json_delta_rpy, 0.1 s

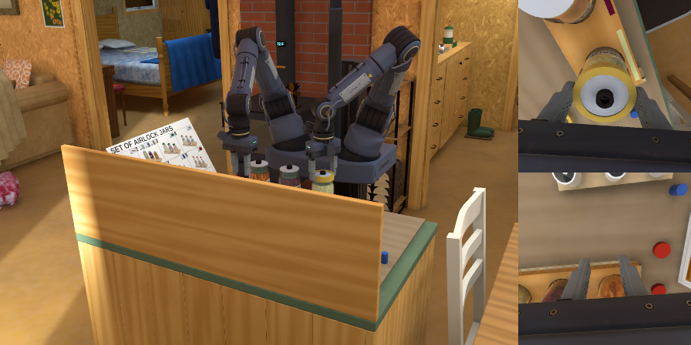R 506 -95 161, 0 0 -100, 0 -100 0, 36. L 374 142 141, 0 0 -100, -87 49 0, 72. Base. Camera 1903 857 783, -79 -50 -35, -52 85 -3

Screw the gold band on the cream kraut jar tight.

{"left": {"rotation": {"roll": 0.2, "pitch": 0.0, "yaw": -2.6}, "grip": 0.57}}
